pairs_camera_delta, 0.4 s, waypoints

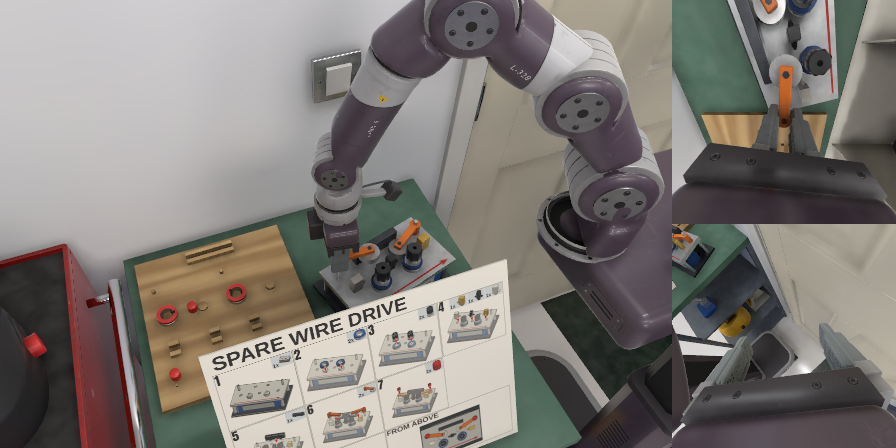R 677 -223 1085, -67 40 63, 23 -69 68, 94. L 4 57 936, 1 64 77, 18 76 -63, 19. Base. Camera 884, 0 -63 -77

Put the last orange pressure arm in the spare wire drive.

R: position x=+0 y=+0 z=+0 | L: position x=+0 y=+3 z=+4 rotation rx=+0.4 ry=+1.7 rz=+1.9 grip=-19 | base forward=+0 left=+0 turn_left=+0.0
